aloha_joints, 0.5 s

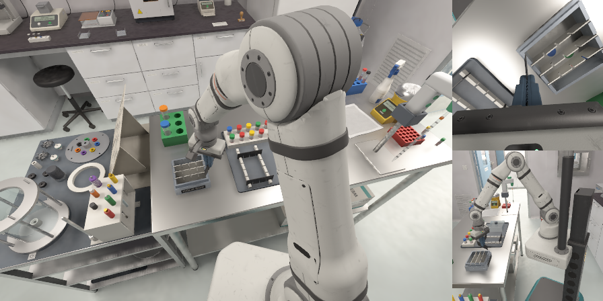R joints -43 26 115 0 38 51, 403 323 98, 1 0 -100, 12 99 0, 1. Torso joints 554. Base. Head 13 51. Camera -3 167 700, 61 14 -78, 22 -97 0
[-0.757, 0.455, 2.012, -0.004, 0.670, 0.882, 0.01, 0.554, 0.000, 0.000, 0.000, 0.227, 0.890]

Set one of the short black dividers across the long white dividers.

[-0.874, 0.499, 1.933, 0.005, 0.701, 0.613, 0.00, 0.554, 0.000, 0.000, 0.000, 0.227, 0.890]
